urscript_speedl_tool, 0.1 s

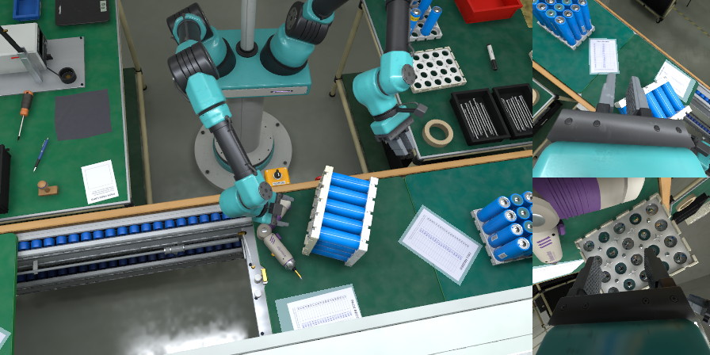R 139 1287 479, 75 65 10, 18 -36 92, 66. L 438 1041 575, 55 55 -63, -75 -1 -66, 20. Camera 2257, 6 91 42, 100 -7 0

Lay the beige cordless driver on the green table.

speedl(in_tool([0.039, 0.024, -0.003, 0.07, 0.69, -0.94]), a=5) # right
rq_move(76) # right
speedl(in_tool([0.000, 0.000, 0.000, 0.00, 0.00, 0.00]), a=5) # left
rq_move(200) # left
